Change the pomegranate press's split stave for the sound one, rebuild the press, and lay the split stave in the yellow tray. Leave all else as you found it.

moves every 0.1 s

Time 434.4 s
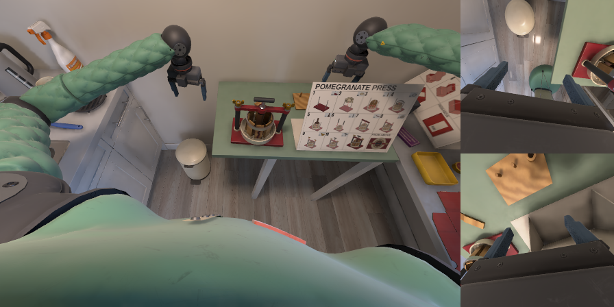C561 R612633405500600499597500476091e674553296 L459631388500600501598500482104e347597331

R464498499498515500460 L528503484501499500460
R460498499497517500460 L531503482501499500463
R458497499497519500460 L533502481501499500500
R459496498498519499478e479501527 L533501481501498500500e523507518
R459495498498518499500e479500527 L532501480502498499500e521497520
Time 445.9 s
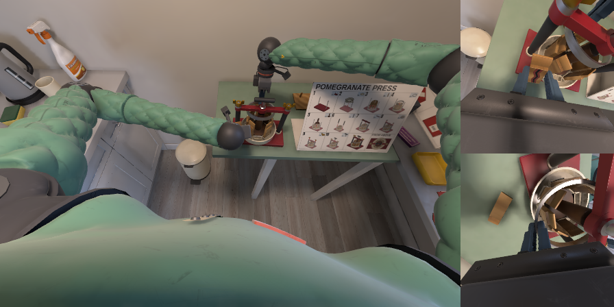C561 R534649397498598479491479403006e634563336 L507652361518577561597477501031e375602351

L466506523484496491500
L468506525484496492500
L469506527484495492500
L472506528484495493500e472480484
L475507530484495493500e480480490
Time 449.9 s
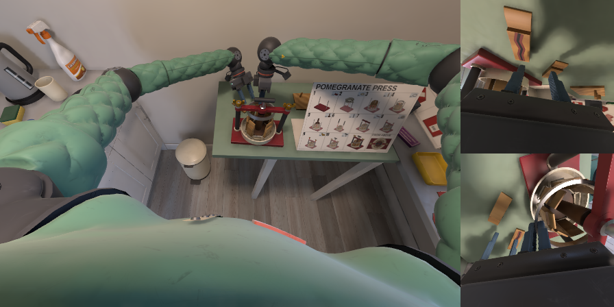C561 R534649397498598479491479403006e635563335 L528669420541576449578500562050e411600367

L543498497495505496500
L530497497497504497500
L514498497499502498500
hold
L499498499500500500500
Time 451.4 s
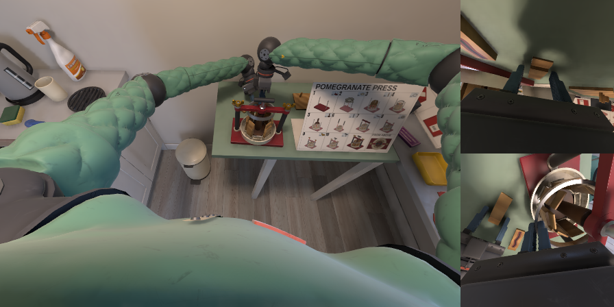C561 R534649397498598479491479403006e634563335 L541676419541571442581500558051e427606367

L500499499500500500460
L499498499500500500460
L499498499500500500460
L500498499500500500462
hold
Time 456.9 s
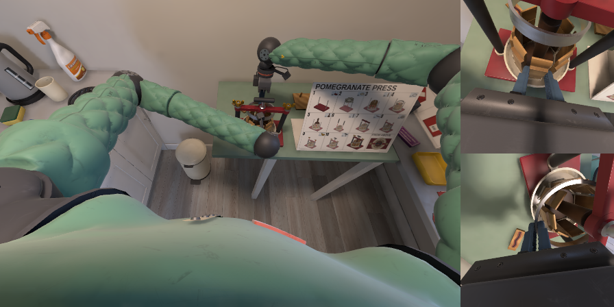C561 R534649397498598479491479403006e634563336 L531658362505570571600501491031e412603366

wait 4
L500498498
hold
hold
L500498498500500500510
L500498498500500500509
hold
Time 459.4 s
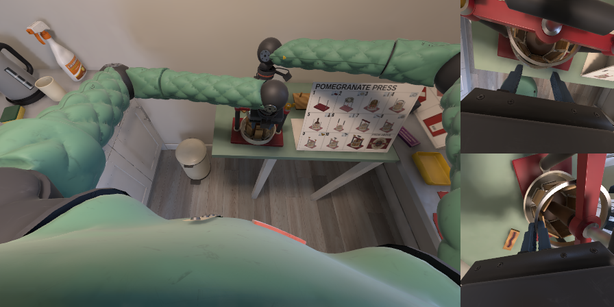C561 R533647392498598480492480402006e636562334 L531643359502598521600500492056e407597367

R499497498 L500489505488499501500
R499497497 L500495506
R499497494 L500499505e500497501
R499496490 L500499503
R499496487
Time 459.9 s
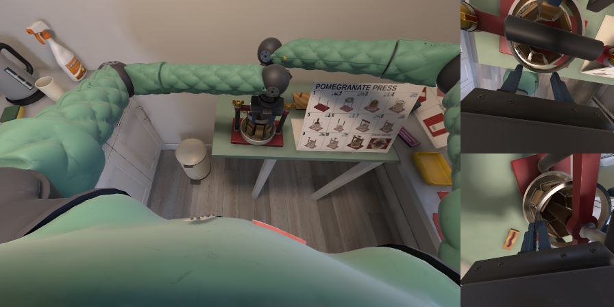C561 R533646391498598481492481402006e637562333 L531640361501600509600500492056e406595367

L500500505
hold
hold
hold
hold
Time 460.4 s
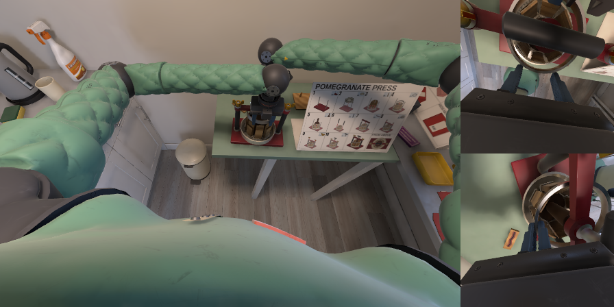C561 R534646391498598482491482402006e638562333 L531640360501600507600500492056e406596368

R497499490497499500517
hold
L500500507
hold
hold
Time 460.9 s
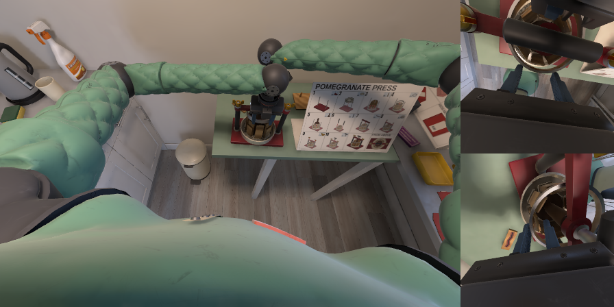C561 R533646390499598481492481402025e638562333 L531640361501600508600500492056e406596368

R498500495 L500502502
R498501495 L500506502
R498503494 L499509501
R498505494 L499512500
R498506494 L500514500
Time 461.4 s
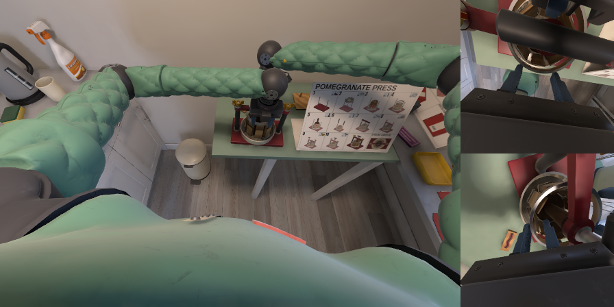C561 R533648389499598481492481402025e637563333 L531644361501600509600500492056e406598367

R499506494 L500515501
R499506495 L500513502
R499506495 L500511502
R498505495 L500509502
R498503495 L500506502
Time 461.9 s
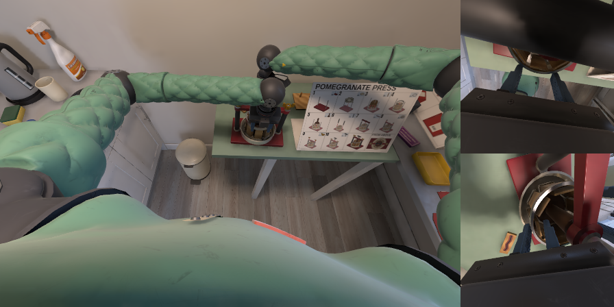C561 R533651389499598481492481402025e637565333 L531651360500600509600500492056e406601365

R499501496 L500503500
R499499499 L500502497
R499492501 L499497492e500498501
R500482503 L498490486501501499540
R501476505 L497480482501501500540
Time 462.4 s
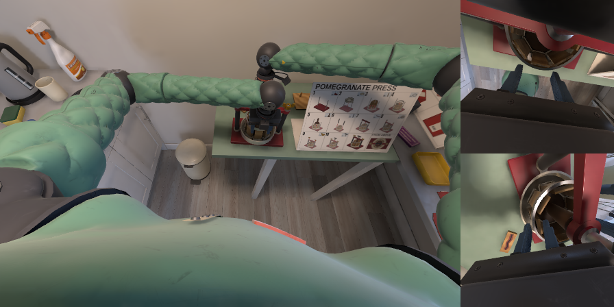C561 R533649390499598480492480402023e636563334 L531651358501599510600500492056e405601365

R500474508499500500533 L495474479500500500540
R499474519500503500500 L490474480500500500540
R497474530502507499500e484488512 L483479483500500500531
R491471534503511497500 L479483485
R482468533504514497500 L477484485
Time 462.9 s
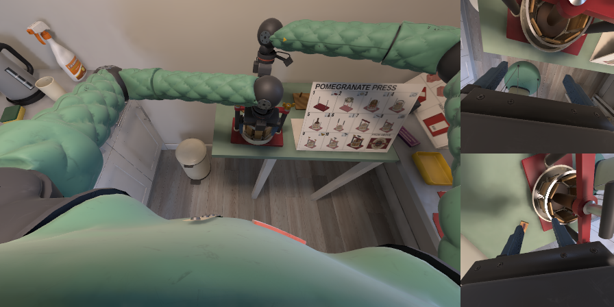C561 R531634403498598482483482403056e631555338 L524639348501599511600500492110e401597366

R474484530505516497500 L476484485
R470504527505517497500 L477484484e480489497
R473527519505517497500 L481486486e483491497
R479541514505517498500 L485487489
R486548509505516498500 L492493493
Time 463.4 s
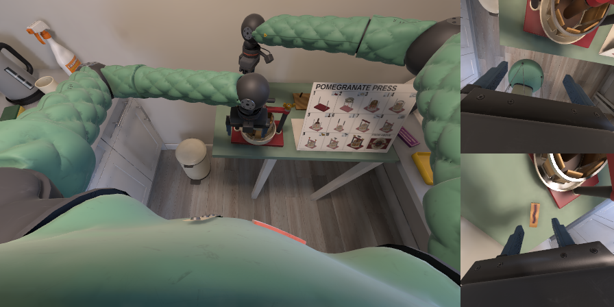C561 R519640416499600490453491412056e618558346 L513631341501599510600500492110e393594364

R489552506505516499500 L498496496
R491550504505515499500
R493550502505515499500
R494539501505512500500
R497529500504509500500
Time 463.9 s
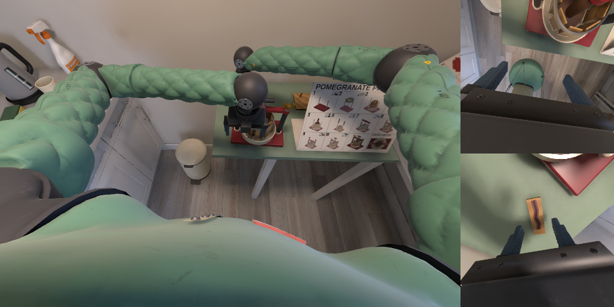C561 R513667419500600498430499428056e610572347 L512631340501599510600500492110e392593363

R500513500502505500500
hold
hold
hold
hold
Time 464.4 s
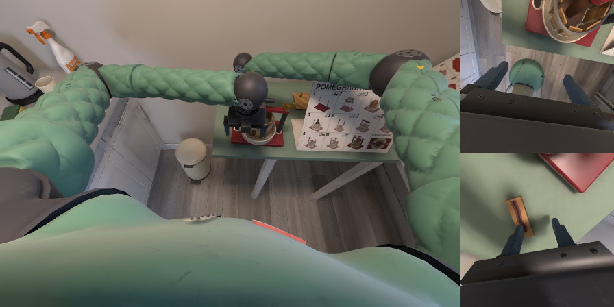C561 R513670419500600500427500431056e610574347 L512631340501599510600500492110e392593363

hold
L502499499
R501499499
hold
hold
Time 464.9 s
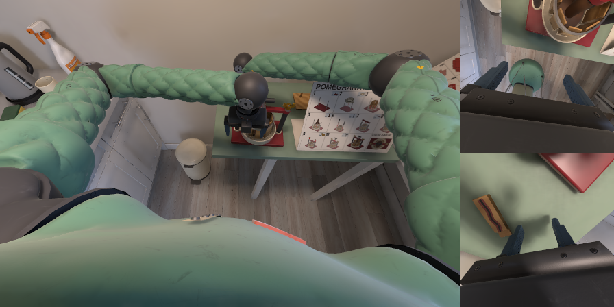C561 R513671419500600500427500431056e609575347 L512631341501599510600500492110e392593363

R501498498
hold
R506498502498500498500
R516499509494499494500
R524499516490497490500
R530499519488497487500
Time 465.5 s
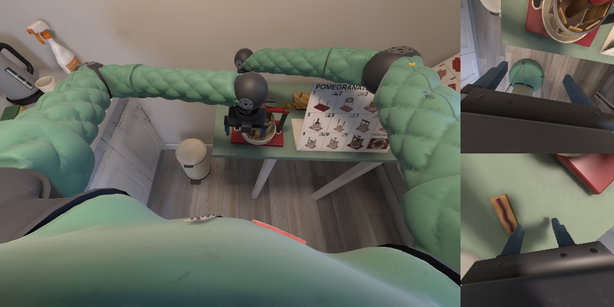C561 R520671424510599489429500429056e605574349 L512631341501599510600500492110e392593364

R531500519488497487500
R530502519488497487500
R523505514491498490500
R513511506495499495500
R506513501499499498500
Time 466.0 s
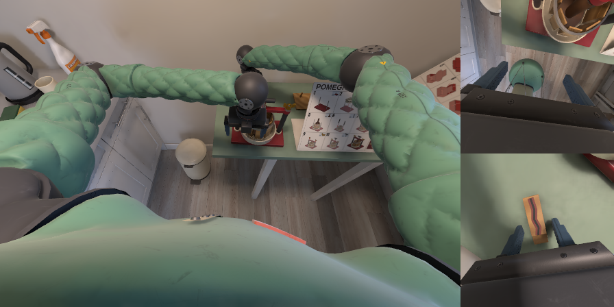C561 R532675432527593474432499427056e591575352 L513631340501599510600500492110e393593363

R503509499
hold
R500500498500500500500
R500499498500500500460
R500499499500500500460
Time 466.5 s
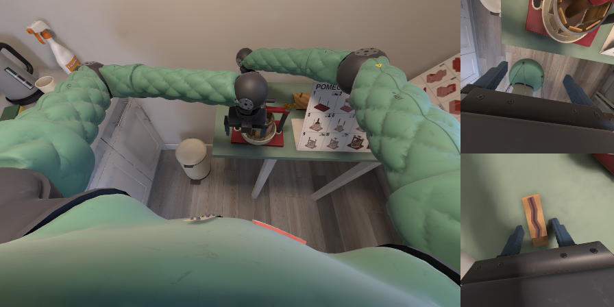C561 R532677432528593474432500427054e589577352 L512631340501599510600500492110e392593363

R501498499500500500460
R501498498500500500460
R501498499500500500490
R501498499500500500490
R500498498500500500490
hold
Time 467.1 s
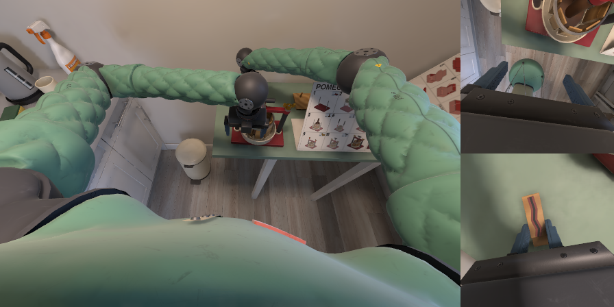C561 R532677432528593474432500427031e589577352 L513631340501599510600500492110e392593363

hold
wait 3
R502486499
R504472498
R512460497
R521455494
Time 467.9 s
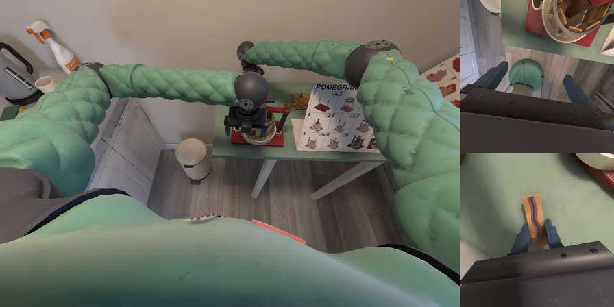C561 R534668431528593474432500427031e594571352 L513631340501599510600500492110e393593363

R527451493
R530452492e526474494
R531453491500501500500e525475494
R533452490e526476492
R533455489500502500500
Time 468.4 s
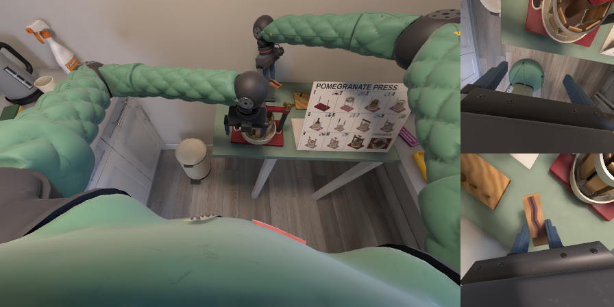C561 R550642428527593475431501427031e613553347 L512630340501599510600500492110e392593363

R535457488500504500500
R537459486500505500500
R539460484500504501500
R541463483500504501500
R543466481499505500500
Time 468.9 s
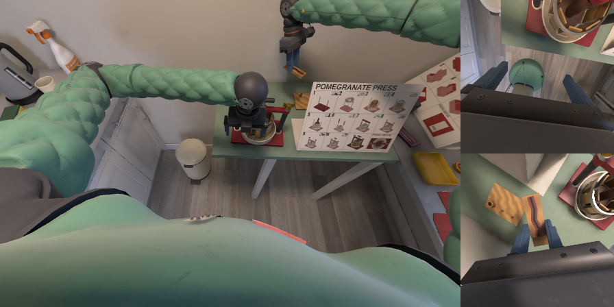C561 R570621421525593474426501432031e634542337 L512631341501599510600500492110e392593363

R542469479499505500500
R544471479500505500500
R545473478500505500500e528488476
R545476476500505500500
R545478475500504500500
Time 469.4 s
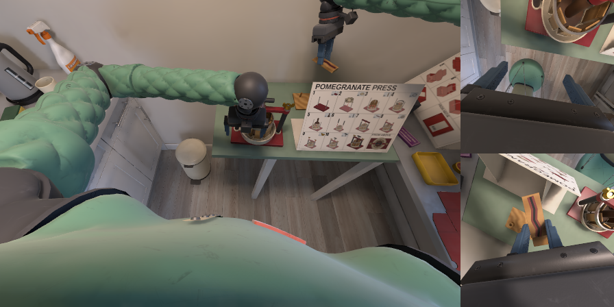C561 R593606410522593472420500440031e652534321 L512631341501599510600500492110e391593363

R547482473500504500500
R545485473499505500500
R547487472499505500500
R547490472500505500500e523500470
R545493471500504499500e521499470
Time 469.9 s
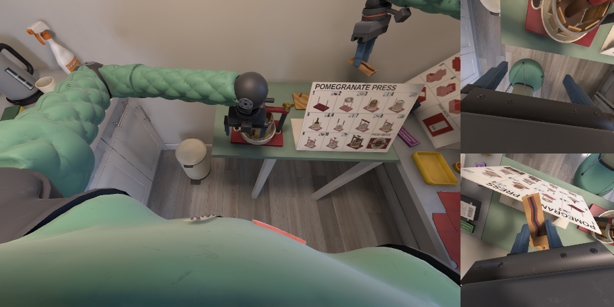C561 R620600395519594470415500447031e670532300 L512631341501599510600500492110e391593364

R544496470500504499500e520504470
R545499468500505500500e520507468
R545502468499505500500e519507466
R544505468499505500500e516507469
R543508468500505500500e515507468
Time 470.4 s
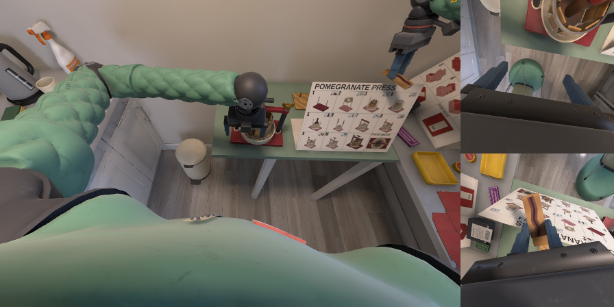C561 R644601379516593468411500454031e682534279 L512631341501599510600500492110e390593364

R543510468500504499500
R542513468500504499500
R541516468499505500500
R540519469499505500500
R539521470500504499500
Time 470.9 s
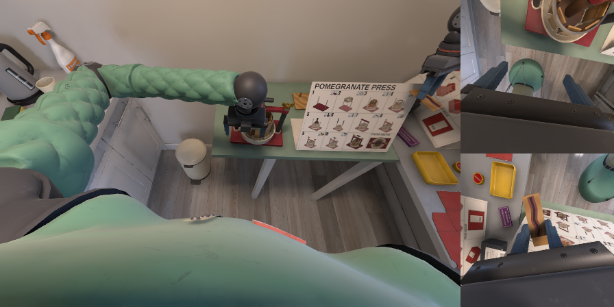C561 R667609363513593466407499462031e689539259 L512631341501599510600500492110e390593364

R539524470500504499500
R537525471500505500500e504507481
R537528472500505500500
R536529474500504499500
R535532475500504499500
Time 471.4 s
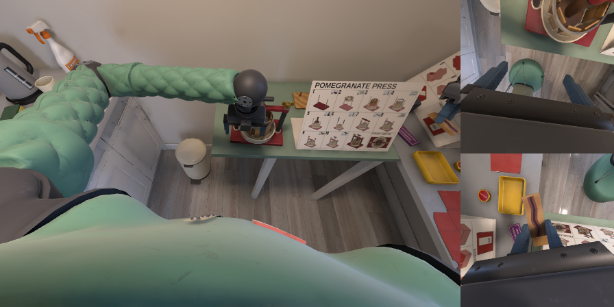C561 R689624348511593465405500470031e693544244 L511629342501599510600500492110e390593365

R534535476500505500500
R533536478500505500500
R532537480500504499500
R531539481e499508506
R531540482500501499500e499506511
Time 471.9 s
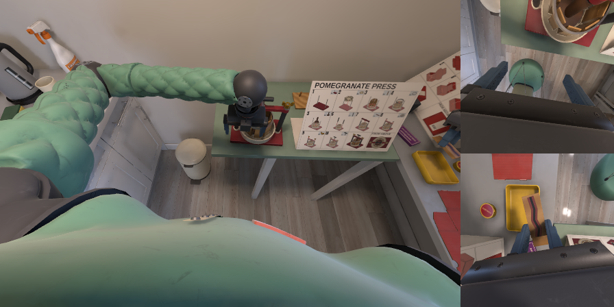C561 R707646337508593464403500477031e693549238 L511630342501599510600500492110e389593364

R530541483
R528539484
R522531488
R516522491
R507509495500500500500
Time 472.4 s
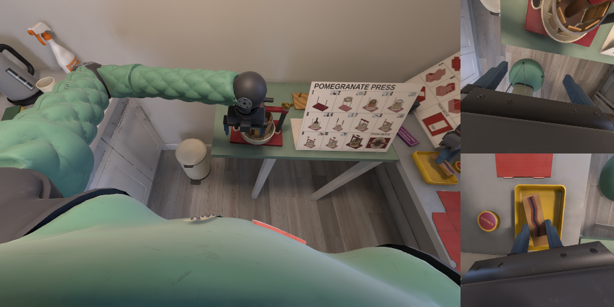C561 R721666330508593463402500478031e693554240 L511631342501599510600500492110e389593364

R501501497
hold
hold
hold
hold
hold
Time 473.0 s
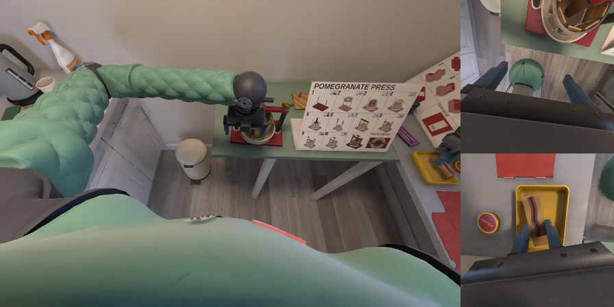C561 R722667330508593463402500478031e693554240 L511631342501599510600500492110e389593364

R497497500
hold
hold
hold
R497504499
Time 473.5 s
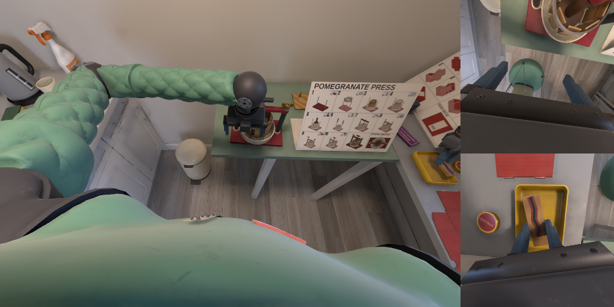C561 R721666330508593463402500478031e693554240 L511631342501599510600500492110e389593364

R495510500
R496513501
R497513501
R498512499
R499510498
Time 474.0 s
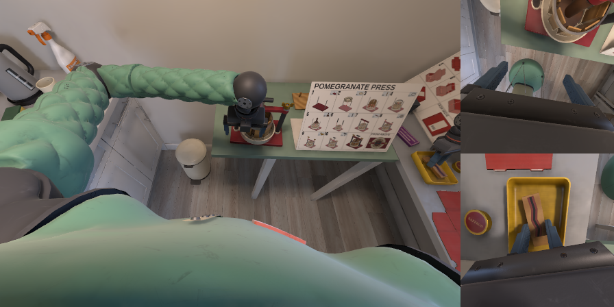C561 R720673330508593463402500478031e692556244 L511631342501599510600500492110e389593364

R499506499
R499502499500500500515
hold
hold
hold
